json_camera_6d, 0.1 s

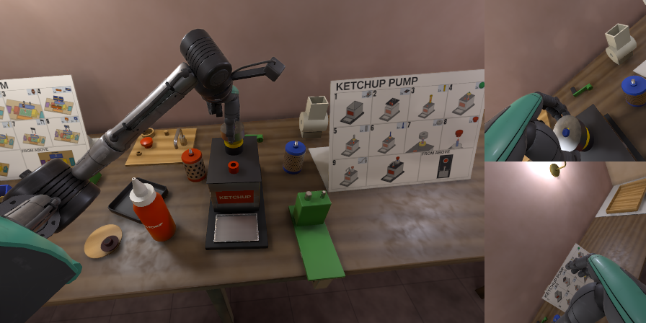R 383 -172 59, -57 -23 79, 82 -21 53, 96, tips 15 -12 123, 21 106 124, 4 106 125, -13 107 122, -28 104 102. L -24 -79 528, 6 72 69, -2 69 -72, 50, tips 14 -12 124, 24 -78 125, 6 -77 125, -10 -42 56, -22 -42 51. Base. Head 22 39. Camera 519, -4 -71 -70
{"right": {"position": [0.383, -0.172, 0.059], "rotation": [-0.046, -0.950, -0.308, 0.818, -0.213, 0.534], "gripper": 0.096, "thumb": [0.015, -0.012, 0.123], "index": [0.021, 0.106, 0.124], "middle": [0.004, 0.106, 0.125], "ring": [-0.013, 0.107, 0.122], "little": [-0.028, 0.104, 0.102]}, "left": {"position": [-0.024, -0.079, 0.528], "rotation": [0.998, -0.030, -0.055, -0.019, 0.692, -0.722], "gripper": 0.050, "thumb": [0.014, -0.012, 0.124], "index": [0.024, -0.078, 0.125], "middle": [0.006, -0.077, 0.125], "ring": [-0.010, -0.042, 0.056], "little": [-0.022, -0.042, 0.051]}, "base": [0.000, 0.000, 0.000], "head": [0.386, 0.682]}

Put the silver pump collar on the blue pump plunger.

{"right": {"position": [0.383, -0.172, 0.059], "rotation": [-0.046, -0.950, -0.308, 0.818, -0.213, 0.534], "gripper": 0.096, "thumb": [0.015, -0.012, 0.123], "index": [0.021, 0.106, 0.124], "middle": [0.004, 0.106, 0.125], "ring": [-0.013, 0.107, 0.122], "little": [-0.028, 0.104, 0.102]}, "left": {"position": [-0.024, -0.078, 0.530], "rotation": [0.998, -0.030, -0.054, -0.019, 0.691, -0.722], "gripper": 0.035, "thumb": [0.017, -0.036, 0.120], "index": [0.023, -0.065, 0.123], "middle": [0.006, -0.066, 0.123], "ring": [-0.010, -0.043, 0.056], "little": [-0.022, -0.042, 0.051]}, "base": [0.000, 0.000, 0.000], "head": [0.386, 0.681]}
